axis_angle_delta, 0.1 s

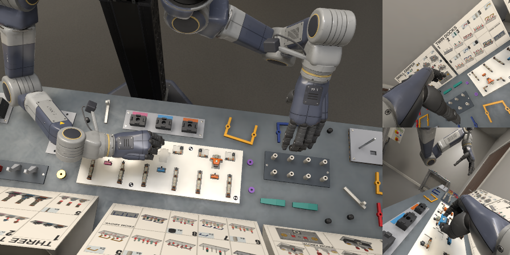R 343 160 93, -20 47 -86, -10 86 50, 7, tips 15 32 124, 15 62 125, 6 45 63, -10 42 56, -22 42 51. L 309 480 281, 0 0 -100, -100 0 0, 96, tips 15 12 123, 21 -106 124, 4 -106 125, -13 -107 122, -28 -104 102. Base. Camera 628 273 1006, -36 -2 -93, -12 99 2

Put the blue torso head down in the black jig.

right position: 0.1 0.2 0.1; rotation: 0.70 -0.65 -0.31 8.8; gripper: 0.0; thumb: 0.1 1.6 -0.5; index: 0.2 -1.5 -0.5; middle: 0.0 -0.1 0.1; ring: -0.1 0.0 0.1; little: 0.1 -0.1 0.1
left position: 0.0 0.0 0.0; rotation: 0.78 -0.61 0.15 0.1
base: 0.0 0.0 0.0
